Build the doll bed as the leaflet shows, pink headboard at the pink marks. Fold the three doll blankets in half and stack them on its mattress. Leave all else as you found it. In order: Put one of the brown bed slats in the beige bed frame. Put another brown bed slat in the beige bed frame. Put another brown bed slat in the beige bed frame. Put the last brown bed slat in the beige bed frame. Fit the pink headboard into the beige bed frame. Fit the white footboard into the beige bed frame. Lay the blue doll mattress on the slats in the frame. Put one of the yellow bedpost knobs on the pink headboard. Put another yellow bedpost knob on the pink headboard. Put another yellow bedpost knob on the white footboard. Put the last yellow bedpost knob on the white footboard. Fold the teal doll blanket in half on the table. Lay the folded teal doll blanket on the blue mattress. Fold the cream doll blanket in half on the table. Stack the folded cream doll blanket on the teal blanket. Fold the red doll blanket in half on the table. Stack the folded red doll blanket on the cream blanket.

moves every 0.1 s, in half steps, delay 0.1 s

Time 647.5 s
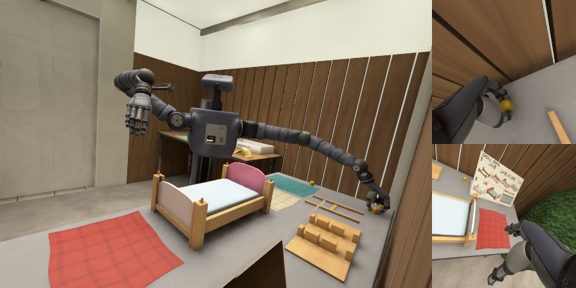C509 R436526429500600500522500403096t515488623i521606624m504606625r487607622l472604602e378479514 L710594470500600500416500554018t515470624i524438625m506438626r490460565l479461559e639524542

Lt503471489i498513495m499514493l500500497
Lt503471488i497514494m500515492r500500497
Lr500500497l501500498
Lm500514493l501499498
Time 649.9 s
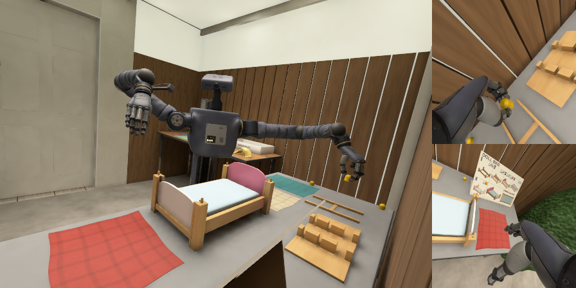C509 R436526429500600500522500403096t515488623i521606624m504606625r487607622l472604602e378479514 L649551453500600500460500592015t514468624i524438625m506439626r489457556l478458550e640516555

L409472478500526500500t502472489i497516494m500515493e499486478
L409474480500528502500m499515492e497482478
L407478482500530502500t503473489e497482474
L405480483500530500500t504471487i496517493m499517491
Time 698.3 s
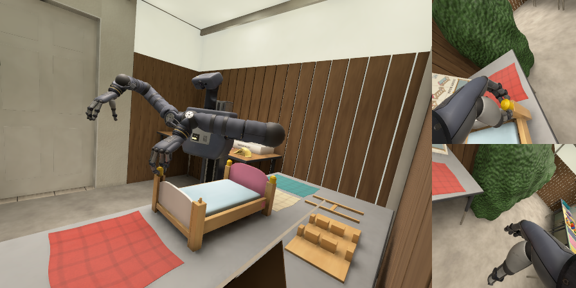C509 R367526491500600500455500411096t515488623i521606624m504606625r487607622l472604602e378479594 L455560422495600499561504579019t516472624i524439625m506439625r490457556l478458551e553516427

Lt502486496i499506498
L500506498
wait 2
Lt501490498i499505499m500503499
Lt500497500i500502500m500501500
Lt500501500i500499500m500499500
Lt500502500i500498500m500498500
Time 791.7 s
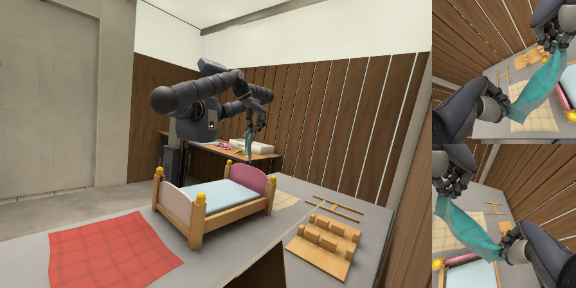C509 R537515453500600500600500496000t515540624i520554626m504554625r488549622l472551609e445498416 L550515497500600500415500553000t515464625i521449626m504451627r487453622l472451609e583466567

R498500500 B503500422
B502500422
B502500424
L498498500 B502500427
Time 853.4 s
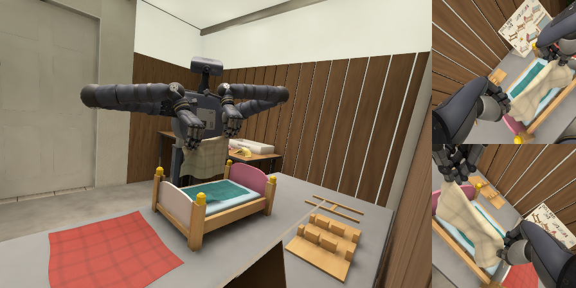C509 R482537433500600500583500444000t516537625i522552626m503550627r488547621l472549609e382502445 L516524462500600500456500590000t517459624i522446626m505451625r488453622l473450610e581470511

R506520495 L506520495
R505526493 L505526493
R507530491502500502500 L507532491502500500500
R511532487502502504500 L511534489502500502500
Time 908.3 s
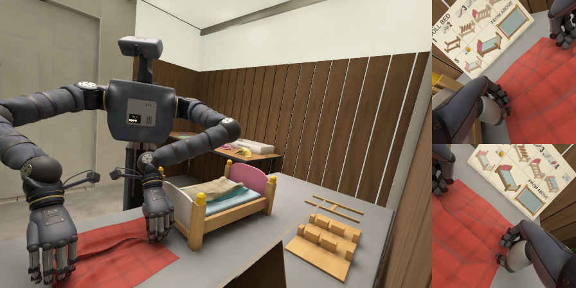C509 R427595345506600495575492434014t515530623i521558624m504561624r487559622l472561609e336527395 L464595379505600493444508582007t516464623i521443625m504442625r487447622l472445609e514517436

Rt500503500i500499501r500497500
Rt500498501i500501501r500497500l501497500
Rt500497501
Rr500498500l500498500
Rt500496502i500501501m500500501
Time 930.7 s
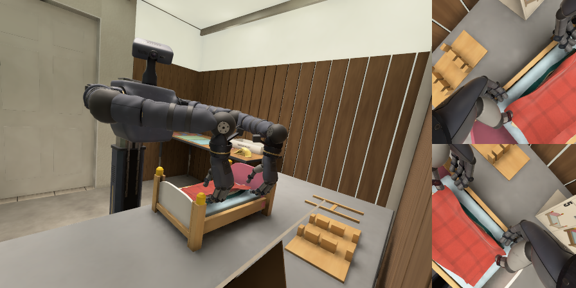C509 R503563399456577546566563458028t515525624i521568625m504568626r487569622l472570609e427507385 L543567429456576547463437568028t515475624i521432625m504432626r487432622l472430609e526507497

R504490496 L506490495
R505486493 L505486493
R507484493 L507484491
R509482493 L507482491
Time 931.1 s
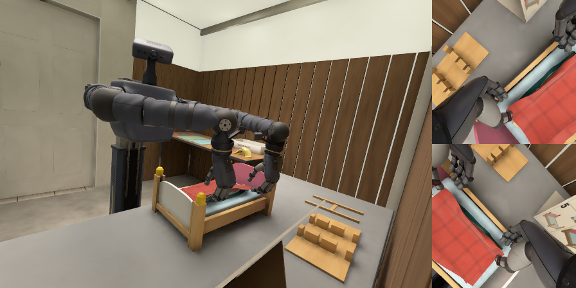C509 R504560397456577546566563459028t515525624i521568625m504568626r487569622l472570609e428505386 L544564428456576547463437568028t515475624i521432625m504432626r487432622l472430609e524506494

R509482491 L509482491
R507482491 L509482491
R507484491 L507484493
R505488493 L505488493
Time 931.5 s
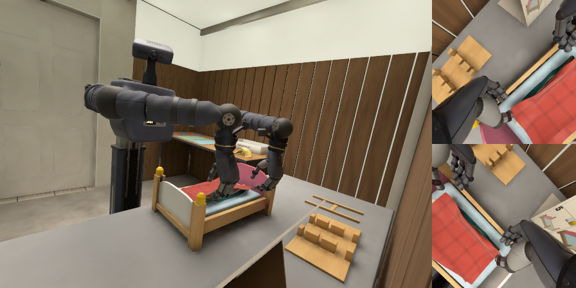C509 R506556395456577546566563459028t515525624i521568625m504568626r487569622l472570609e430504387 L546560426456576547463437568028t515475624i521432625m504432626r487432622l472430609e522505490

R504492496 L504492496
R504494498 L502494498
hold
R500498500
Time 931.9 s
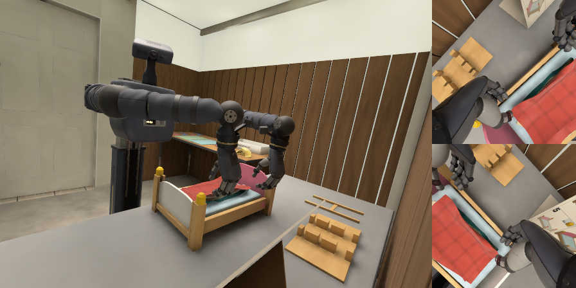C509 R506555395456577546566563459028t515525624i521568625m504568626r487569622l472570609e431503388 L546559426456576547463437568028t515475624i521432625m504432626r487432622l472430609e520504488

hold
hold
R496500504498500498500 L498498502496500498500
R495498509496500496500 L495494507493502495500
R491496513493500493500 L491490513491504493500
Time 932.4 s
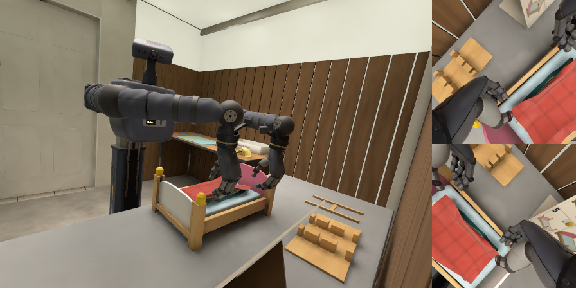C509 R506555395457578546566562458028t515525624i521568625m504568626r487569622l472570609e429503386 L546559426457578546462438569028t515475624i521432625m504432626r487432622l472430609e524503493

R486494520488498487500 L484488516487504491500e542486568
R481496524486498485500 L478486521485504490500e541484576
R479496527486498483500 L474486523483506488500e535484579
R479498529486498483500 L475490525483506488500
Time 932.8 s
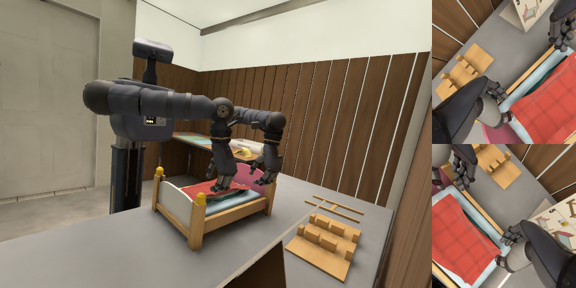C509 R503555399464585538572551454028t515525624i521568625m504568626r487569622l472570609e421501381 L543557429465585539460449576028t515475624i521432625m504432626r487432622l472430609e532500509

R481498528486498483500e464490482 L475492527483506488500
R481500528486500483500e468484486 L475494527482504486500
R477506529484500484500e470490487 L473500527482504486500
R475510531484500486500e477500491 L471506529482504486500
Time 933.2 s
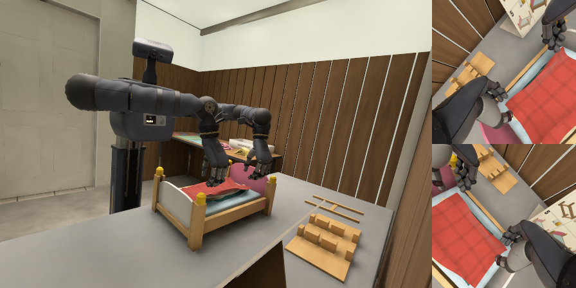C509 R499555405475593528578536449028t515525624i521568625m504568626r487569622l472570609e414499378 L538556435476593528458464583028t515475624i521432625m504432626r487432622l472430609e536499523

R477510531484498486500 L471508531482502486500
R476516533482498484500 L470514534482500486500
R476518533482500484500 L470516534482500486500
R476520533484500486500 L468520534482502486500
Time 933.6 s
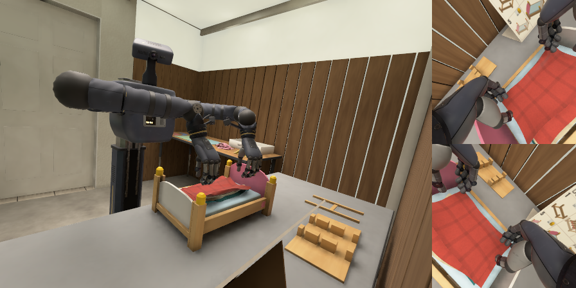C509 R494558412487598515582519446028t515525624i521568625m504568626r487569622l472570609e410500376 L532558441487598515456481588028t515475624i521432625m504432626r487432622l472430609e538501537

R475518531484500486500 L467520532484502486500
R479518529484500488500 L473518527487500489500
R483514524489500489500 L478514523489500491500
R488510516493500493500 L484510516491500493500
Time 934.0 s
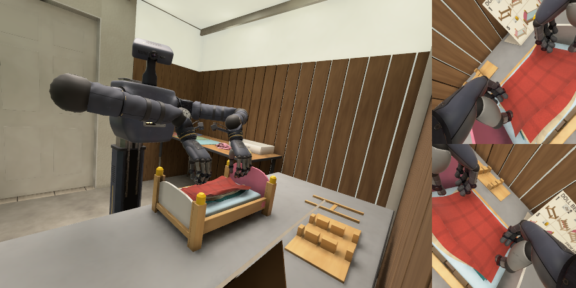C509 R490562418497600503583504445028t515525624i521568625m504568626r487569622l472570609e410502376 L526562447497600504456495590028t515475624i521432625m504432626r487432622l472430609e538504546

R493506509496500496500 L489506509494500497500
R496504504498500498500 L494504505498500498500
hold
R500500500
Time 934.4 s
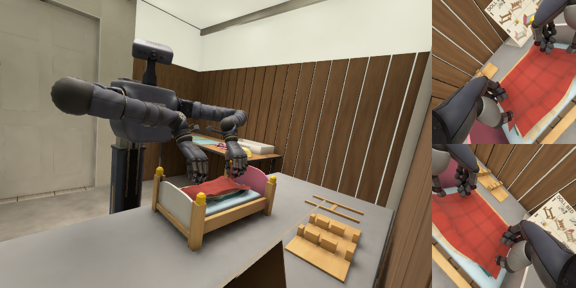C509 R488563420500600500583500445028t515525624i521568625m504568626r487569622l472570609e410503376 L524563449500600500456500590028t515475624i521432625m504432626r487432622l472430609e537505548

hold
R500500500
R500504500 L500504500
R500510500 L500510500e500500498
R500518500 L500518500e500502496
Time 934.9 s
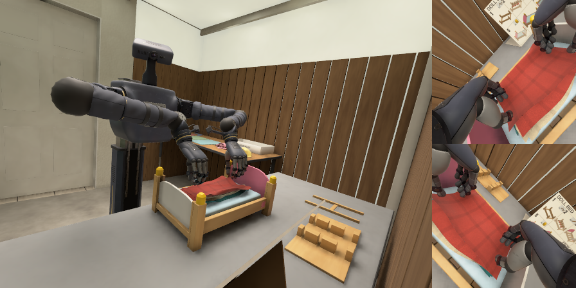C509 R488564420500600500583500445028t515525624i521568625m504568626r487569622l472570609e410504376 L524564449500600500456500590028t515475624i521432625m504432626r487432622l472430609e537505548

R500524500 L500522500e500506498
R500526500 L500526500
R500524500 L500524500
R500520500 L500522500
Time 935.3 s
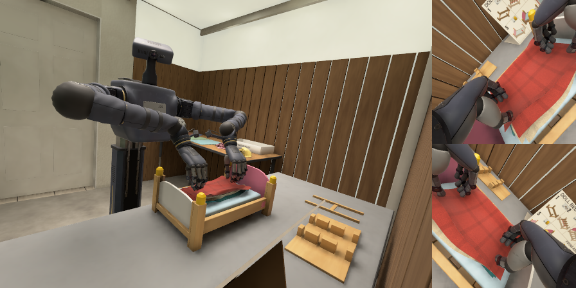C509 R488569419500600500583500445028t515525624i521568625m504568626r487569622l472570609e410507377 L524569449500600500456500590028t515475624i521432625m504432626r487432622l472430609e537507547

R500516500 L500516500
R500514502 L500514500
R500510500 L500510500
R500504498498500500500 L498506500
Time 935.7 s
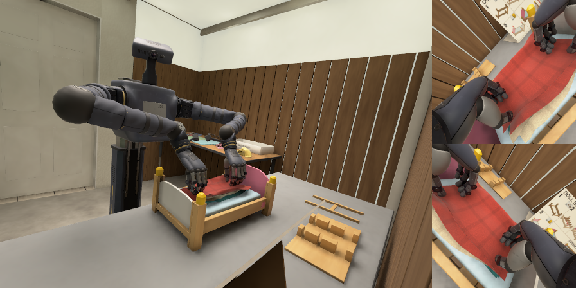C509 R489572420500600500583500445028t515525624i521568625m504568626r487569622l472570609e411509377 L524572449500600500456500590028t515475624i521432625m504432626r487432622l472430609e537509547

R498502498 L496502500
R496500498 L494502503t499500500
R496502496 L492502503
R495500494e496494498 L490502501m499500499
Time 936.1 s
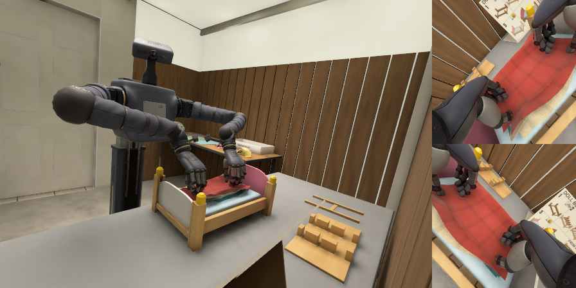C509 R488572419500600500583500445028t515525624i521568625m504568626r487569622l472570609e410509377 L523572449500600500456500590027t514473624i521432625m504431626r487432622l472430609e537509547

R494500497e496494498 L490502501t500502501
R494502497e494494497 L488502501t501502501
R496502496e496498498 L490502501
L494502501
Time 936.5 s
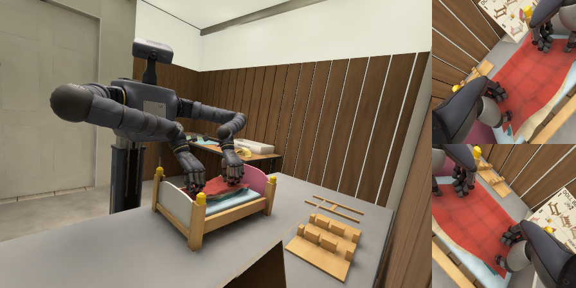C509 R487572418500600500583500445028t516526624i521568625m504568626r487569622l472570609e409507376 L521572449500600500456500590027t514474624i521432625m503431625r487432622l472430609e537509546

Rt499500501 L496500500t502503500
L498500500m501500500
hold
Rt498499500
Rm500500499 Lt501502501m500500501
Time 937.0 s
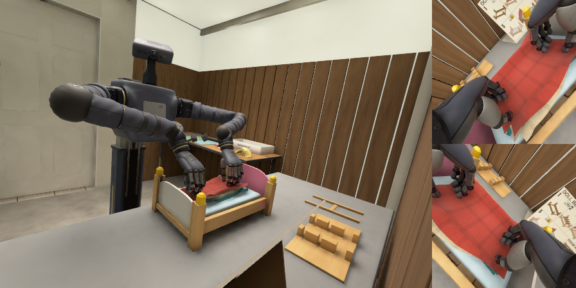C509 R487572418500600500583500445028t515526625i521568625m504568625r487569622l472570609e409507376 L520572449500600500456500590029t515475624i521432625m504431625r487432622l472430609e537510546

Lt501497500i500501500r500505500l500504500
Lt501492499i500504500m500501500l500505500
Lt501489498i500506499m500503499l500505500
Rt499499499 Lt500493498i500504499r500503500
Rm500500501 Lt500498500l500503500
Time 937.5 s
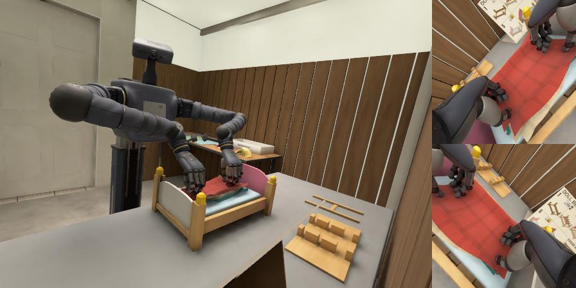C509 R487572418500600500583500445028t515526625i521568625m504568625r487569622l472570609e409507376 L520572449500600500456500590016t516466623i521437624m504434625r487437622l472435609e537510546

Lt499502500m500501500r500502500
Lt499503501i500499501
Lt500503501r500501500
Lt500503501
Rt500500501 Lr500501500l500501500
Lr500501500
L502500500
L504500500
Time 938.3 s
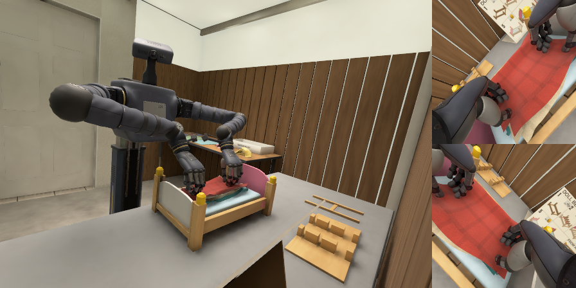C509 R487572418500600500583500445028t515525625i521568625m504568625r487569622l472570609e409507376 L521572449500600500456500590019t515469624i521436625m504434625r487440622l472438609e537510546

R502502502 L506500497
R504502504 L510500497
R504502504 L512500497
R504500504 L512502497
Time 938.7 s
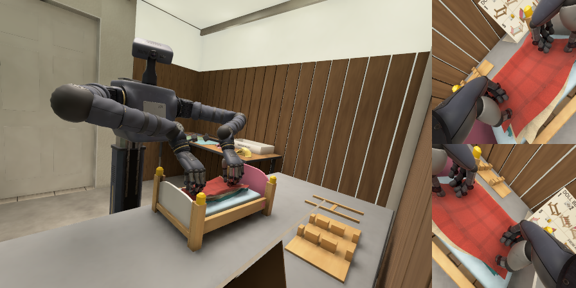C509 R487572419500600500583500445028t514525625i521568625m504568625r487569622l472570609e410508377 L522572449500600500456500590020t516470624i521436625m504435625r487440622l472438609e537509547

R504500504 L512502497
R504502504 L510500497
R504502502t501499500 L508500497m500500501
Rt502499500
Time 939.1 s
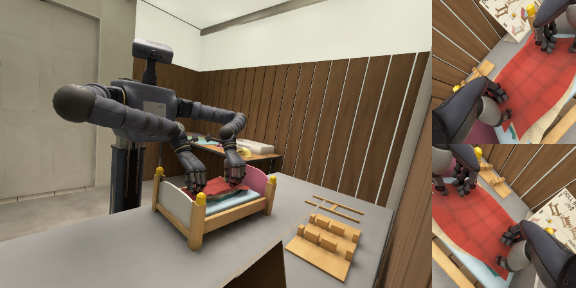C509 R488572419500600500583500445028t514525625i521568625m504568625r487569622l472570609e411508377 L524572448500600500456500590020t516470624i521436625m504435625r487440622l472438609e537509546

R502500502 L504500500
R502496502 L502498500r500501500
Rt502500500 L502496500l500501500
hold
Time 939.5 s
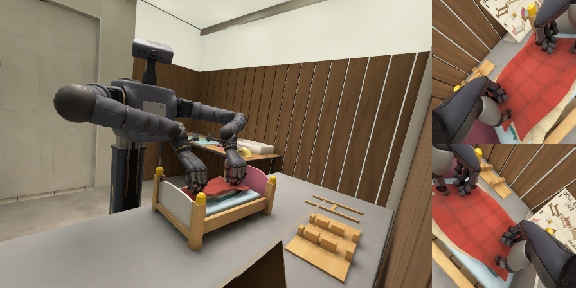C509 R489572420500600500583500445029t516524625i521568625m504568626r487569622l472570609e411507377 L525572448500600500456500590020t516470624i521436625m504435625r487441622l472438609e537509546

Rt500501500
Rt499501500
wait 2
R500502498 L498502500
R498502498 L496504500
R498502498 L494502501
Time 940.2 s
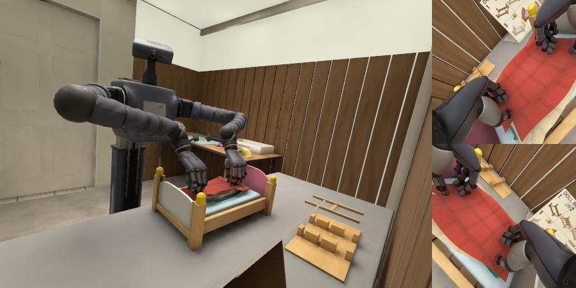C509 R488572419500600500583500445028t515525625i521568625m504568626r487569622l472570609e411508377 L524572448500600500456500590020t516470624i521436625m504435625r487441622l472439609e537509546

R496502498 L490500501
R496500496 L488500503
R493500495 L486500504
R493500495 L486500504
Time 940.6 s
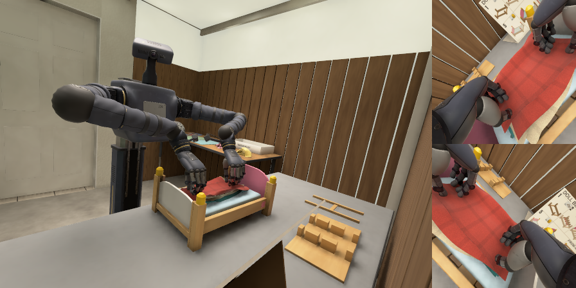C509 R488572419500600500583500445027t515526625i521568625m504568626r487569622l472570609e410508376 L522572449500600500456500590020t515470624i521436625m504435625r487441622l472439609e537510546

R494500497 L486500504
R494500497 L486502504
R496500496t499499500 L488502503
R496502496 L488500501
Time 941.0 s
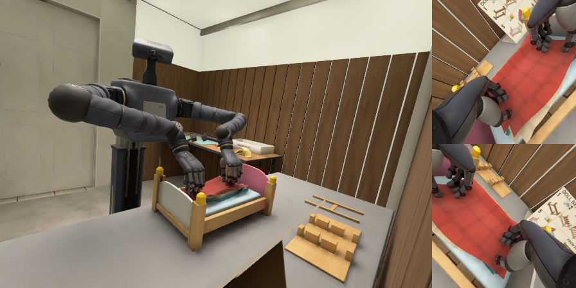C509 R486572418500600500583500445027t515526625i521568625m504568626r487569622l472570609e408508376 L519572449500600500456500590020t515470624i521436625m504435625r487441622l472439609e537510546

R496502496t499499499 L490500501e502492498
L494500501e502492500
L496500500
hold
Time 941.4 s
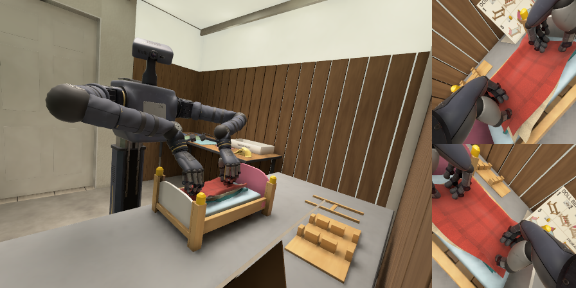C509 R486572417500600500583500445028t515525624i521568625m504568626r487569622l472570609e408508376 L518572450500600500456500590020t515470624i521436625m504435625r487441622l472439609e537509546

hold
R500498498i500499500m500499500r500497500l500497500
R500494498t501504499i500497499m500498499r500494500l500494500 L500494500
R500488500t501509499i500495499m500497499 L500488500
R500480500t501510498i500495499m500497499 L500480500t500504500i500496500m500497500r500493500l500491500
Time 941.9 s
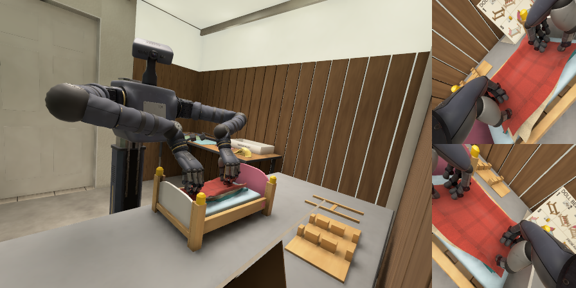C509 R486571417500600500583500445022t515529623i521565625m504566625r487564622l472565609e407507376 L518571450500600500456500590020t515470624i521436625m504435625r487441622l472439609e537509546

R500472500t500497502i500503501m500502501r500505500l500505500 L502474500t500505500
R502468500t499493502m500503501l500506500 L506468499r500493500l501492500
R506466499e500476498 L508464497r500495500
R508464497t500497500e502472500 L509464495r500497500e500486500
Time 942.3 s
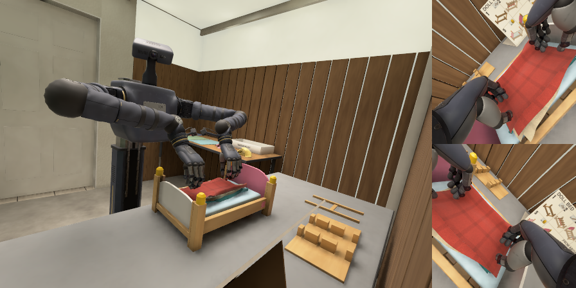C509 R486564417500600500583500445027t515526624i521568625m504568626r487568622l472570609e407503375 L519564449500600500456500590028t515474624i521432625m504432626r487433622l473430609e538505546

R510462497 L511464495e502480502
R508464497 L514466496
R508464497 L514464496
R506470495 L510470497
